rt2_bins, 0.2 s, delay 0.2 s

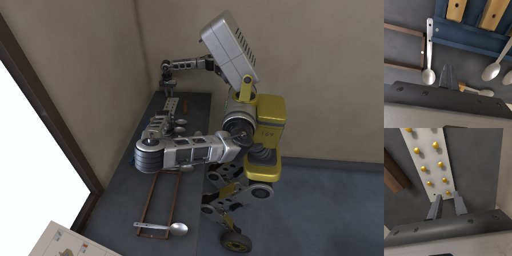R 535 -397 57, 0 0 -100, 99 12 0, 27. L 348 116 69, -5 -1 -100, 12 -99 0, 0. Base. Camera 68 722 792, 20 -72 -66, -97 -24 -3

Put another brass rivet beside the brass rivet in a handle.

0 128 127 120 128 128 128 192 116 143 122 128 128 134 200 128 128 128
